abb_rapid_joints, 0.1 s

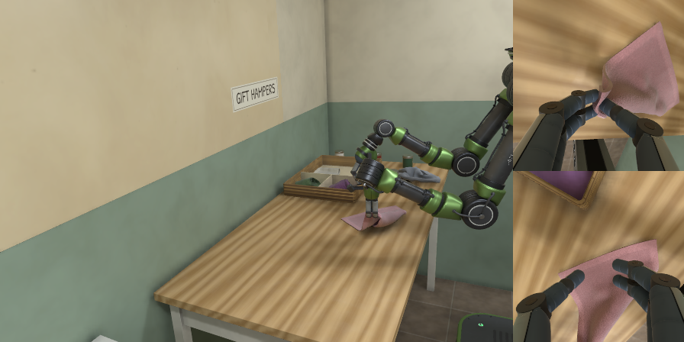R joints -18 25 98 10 -82 167, 624 -28 917, 2 1 -100, -84 -54 -3, 36, tips 0 -27 146, 12 26 146, -12 26 146. L joints 16 15 103 61 -111 110, 536 220 885, 4 -27 -96, 15 -95 27, 0, tips 0 9 145, 12 -6 146, -12 -6 147. Torso joints 568. Base. Camera 215 1605 1500, 47 -83 -29, -88 -47 -8
T_ROB_R: MoveAbsJ [-17.7,24.8,98.1,9.6,-82.3,167.4], vmax, fine, tool0;
T_ROB_R: g_MoveTo 35.9;
T_ROB_R: Set_thumb [0.0,-27.0,145.7];
T_ROB_R: Set_index [11.5,26.2,146.4];
T_ROB_R: Set_middle [-11.5,25.8,146.4];
T_ROB_L: MoveAbsJ [16.2,14.5,103.3,61.3,-110.6,110.1], vmax, fine, tool0;
T_ROB_L: g_MoveTo 0.0;
T_ROB_L: Set_thumb [0.0,9.2,145.0];
T_ROB_L: Set_index [11.5,-6.5,146.2];
T_ROB_L: Set_middle [-11.5,-5.6,146.8];
Set_torso [567.7];
Set_base [0.0,0.0,0.0];

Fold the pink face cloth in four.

T_ROB_R: MoveAbsJ [-20.5,28.6,89.1,12.0,-78.8,163.7], vmax, fine, tool0;
T_ROB_R: g_MoveTo 36.2;
T_ROB_R: Set_thumb [0.0,-27.4,145.0];
T_ROB_R: Set_index [11.5,26.8,146.6];
T_ROB_R: Set_middle [-11.5,25.7,146.4];
T_ROB_L: Set_thumb [0.0,-6.8,137.6];
T_ROB_L: Set_index [11.5,5.2,141.0];
T_ROB_L: Set_middle [-11.5,7.6,140.5];
